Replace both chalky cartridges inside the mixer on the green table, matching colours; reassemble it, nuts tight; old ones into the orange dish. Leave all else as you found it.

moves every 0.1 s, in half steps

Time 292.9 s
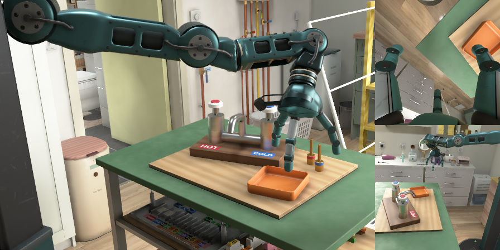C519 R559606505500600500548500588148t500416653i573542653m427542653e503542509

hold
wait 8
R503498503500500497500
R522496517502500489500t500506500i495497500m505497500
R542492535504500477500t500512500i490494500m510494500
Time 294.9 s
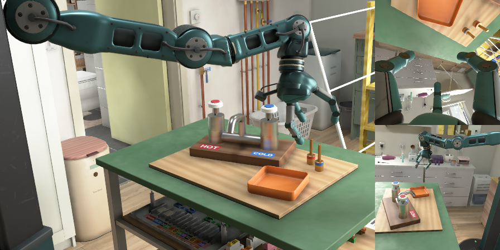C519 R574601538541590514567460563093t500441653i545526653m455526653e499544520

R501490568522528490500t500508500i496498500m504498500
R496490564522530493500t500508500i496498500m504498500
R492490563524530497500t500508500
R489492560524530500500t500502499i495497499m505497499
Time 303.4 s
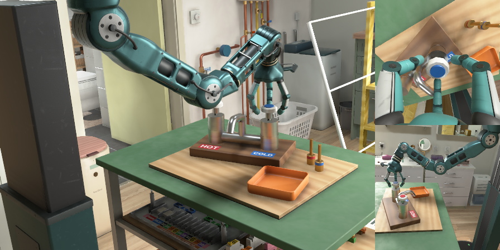C519 R559613614500600499480499402065t500459653i535520653m465520652e506582562

hold
hold
Rt500503500i497499500m503499500
Rt500505500i496497500m504497500
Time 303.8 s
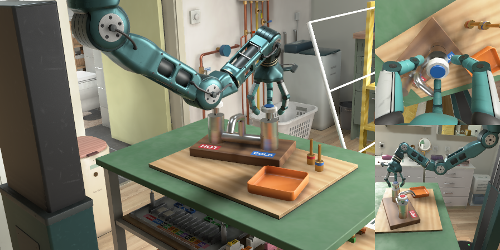C519 R559613614500600500479500402063t500461653i534520653m465520653e506582561

Rt500505500
Rt500505500i496497500m504497500
Rt500505500i496497500m504497500
Rt500505500i496497500m504497500
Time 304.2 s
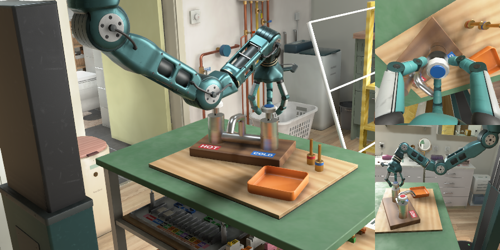C519 R559613614500600500479500402052t500466653i530517653m470517653e506582561

Rt500505500i496497500m504497500
Rt500501500i496497500m504497500
Rt500505498i494496498m506496498
Rt500514494i483490492m517490492
R500500500t500523490i473484485m527484485
Rt500524490i471483484m529483484
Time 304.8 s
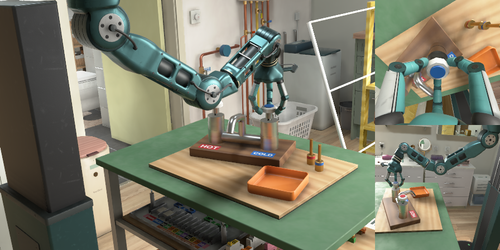C519 R559613614500600500479500402044t500470652i526515652m474515652e506582561

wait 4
R499496499
hold
hold
hold
R500480500
R499460499
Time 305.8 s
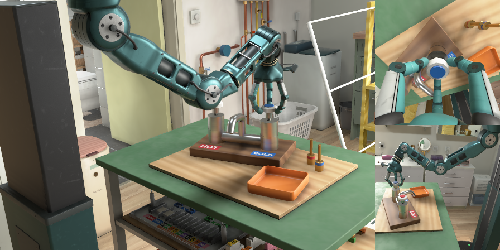C519 R559612614500600500479500402044t500470652i526515652m474515652e506582562

R494438500500496500500
R483426500500494500500
R453428502500490500500
R421444504500488500500
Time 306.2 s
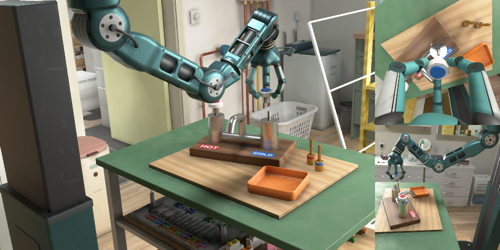C519 R555598614501600500483500401044t500470652i526515652m474515652e507578564

R398468507499486501500
R387490507499486501500
R384510507499484501500
R386524506499484501500
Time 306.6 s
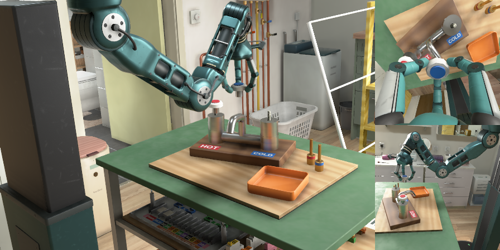C519 R532595615501600500494500400044t500470652i526515652m474515652e498586567

R391538505499486501500
R397552505500486503500
R404566507500486503500
R411574505499486501500
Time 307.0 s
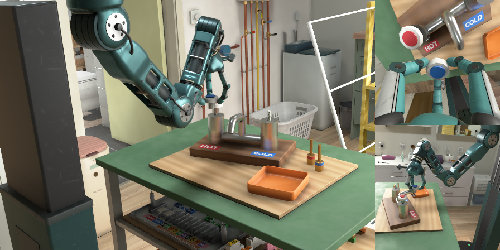C519 R511605616501600500504500400044t500470652i526515652m474515652e484597564

R418582504499484501500
R424584504500484500500
R426586504501486501500
R425586502501486501500
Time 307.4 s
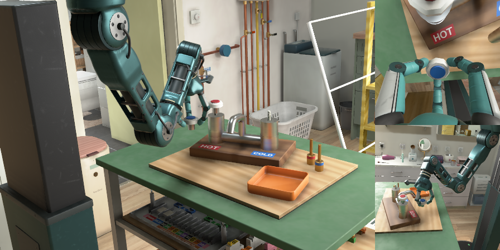C519 R494623617500600500515500401044t500470652i526515652m474515652e470606556

R431584502500486500500
R439582502500488500500
R455574503500490500500
R470562502501492501500
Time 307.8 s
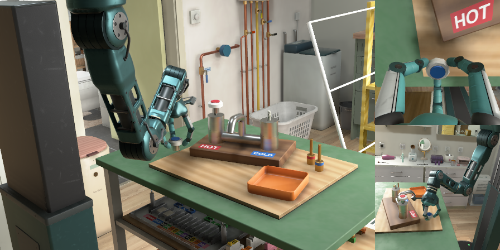C519 R481640618501600500524499403044t500470652i526515652m474515652e461611547

R487546502
R494532500
R499516499
R500506500
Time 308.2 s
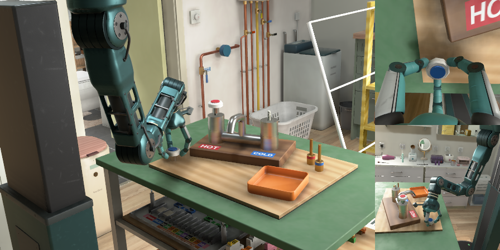C519 R479647618500600500526500403044t500471652i526515652m474515652e459612544

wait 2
R500502500t500517493i478487489m522487489
Rt500506498i492495497m508495497
Rt500499500i501500500m499500500
Rt500499500
R500500500t500499500i501501500m499501500
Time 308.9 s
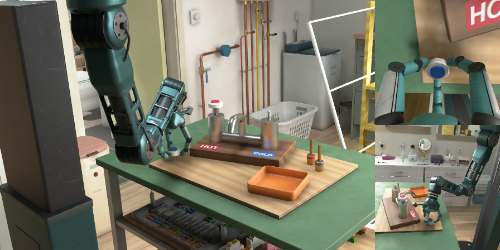C519 R479647618500600501526500403047t500469652i528516652m472516652e459612544

R500496500t500498500i501501500m499501500
R500484500t500494500i505503500m495503500
R500466500t500488500i510506500m490506500
R500446500
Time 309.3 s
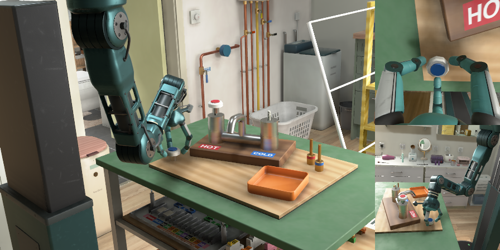C519 R479644618500600500526500403060t500461652i533519652m467519652e460612545

R500430500m495503500
R503412500
R508402497499504501500
R532406490497510500500
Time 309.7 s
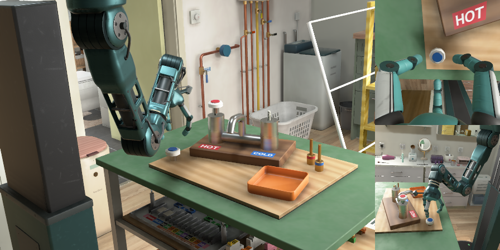C519 R480626618500600501525501403072t500456652i538522652m462522652e463609552

R558418478499514499500
R582442468500514500500
R597462464499514501500
R604476465499514501500
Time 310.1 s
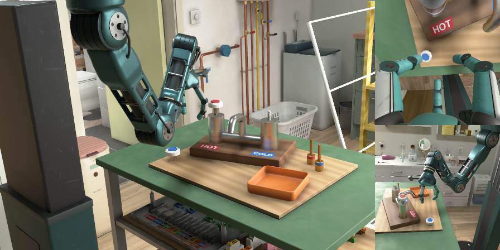C519 R495613612500600500515500401072t500456652i539522652m462522652e474605557

R607482468499516499500
R607486476499514499500
R607484485500514500500
R610484496501514499500
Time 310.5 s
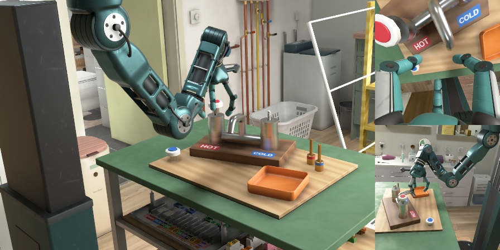C519 R518610607499600500504500400072t500456652i539522652m462522652e486599557

R610484504500516497500
R609484514499516499500
R608486521500514500500
R606496526501514499500
